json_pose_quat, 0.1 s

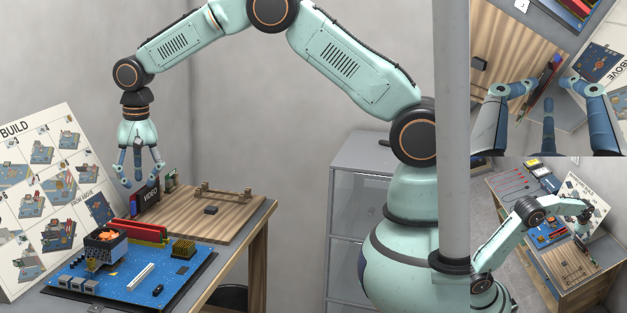R 589 -4 99, 1 0 -100, 100 -6 1, 39, tips 0 -28 146, 24 14 147, -24 14 147. Base. Camera 3 1193 605, 27 -91 -32, -96 -28 0
{"arm": {"position": [0.589, -0.004, 0.099], "rotation": [0.004, 0.727, 0.687, 0.004], "gripper": 0.039, "thumb": [0.000, -0.028, 0.146], "index": [0.024, 0.014, 0.147], "middle": [-0.024, 0.014, 0.147]}, "base": [0.000, 0.000, 0.000]}

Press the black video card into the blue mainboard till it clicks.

{"arm": {"position": [0.588, -0.003, 0.090], "rotation": [0.004, 0.729, 0.684, 0.001], "thumb": [0.000, -0.027, 0.146]}}
